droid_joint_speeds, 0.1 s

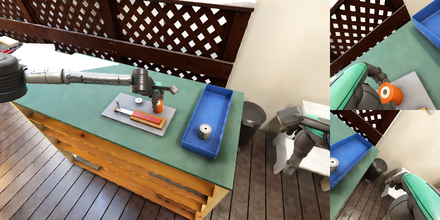R joints 74 60 -64 109 59 -70 39, 556 -215 196, 0 0 -100, 99 17 0, 96, tips 15 -12 123, 21 106 124, 4 106 126, -13 107 122, -28 104 102. L joints 80 44 -91 88 40 -64 77, 618 222 55, 1 1 -100, -94 -33 -2, 37, tips 15 -20 124, 24 -71 125, 7 -72 125, -10 -40 59, -21 -39 54. Torso joints 240. Base. Camera 235 -81 541, 56 38 -74, 56 -83 -1

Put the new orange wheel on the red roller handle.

[0.00, 0.00, 0.00, 0.00, 0.00, 0.00, 0.00, 0.00, 0.000, 0.000, 0.000, 0.000, 0.000, 0.000, 0.000, 0.000, 0.000, 0.000, 0.000, 0.000, 0.000, 0.000, 0.000, 0.12, 0.08, 0.10, 0.15, 0.13, -0.17, -0.11, 0.77, 0.000, 0.000, 0.000, 0.000, 0.000, 0.000, 0.000, 0.000, 0.000, 0.000, 0.000, 0.000, 0.000, 0.000, 0.000, 0.000, 0.000, 0.000, 0.00]
